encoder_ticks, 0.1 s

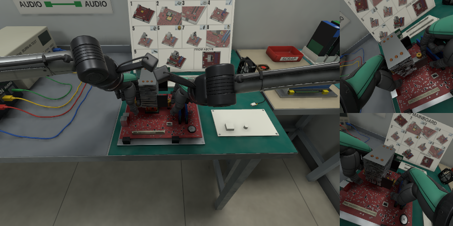R joints 122 39 -117 117 46 -51 107, 552 -26 58, 11 34 -93, 99 -4 10, 13, tips 15 29 124, 14 70 126, 6 43 74, -10 41 66, -21 39 59. L joints 111 47 -101 112 64 -64 74, 554 83 58, -8 -13 -99, -100 2 7, 13, tips 15 -29 125, 18 -69 126, 6 -44 75, -10 -40 66, -21 -39 60. Torso joints 161. Base. Camera 191 -9 402, 70 -1 -72, -2 -100 0
3431,2496,720,3384,2574,1468,3270,13,15,29,124,14,70,126,6,43,74,-10,41,66,-21,39,59,3309,2579,904,3320,2774,1321,2895,13,15,-29,125,18,-69,126,6,-44,75,-10,-40,66,-21,-39,60,161,0,0,2048

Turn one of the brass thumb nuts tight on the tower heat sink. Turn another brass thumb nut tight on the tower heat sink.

3426,2475,728,3388,2572,1467,3278,0,15,29,124,15,64,125,6,43,73,-10,41,66,-21,39,59,3309,2608,901,3338,2770,1315,2896,12,15,-29,125,14,-66,125,6,-43,75,-10,-40,67,-21,-39,60,161,0,0,2049
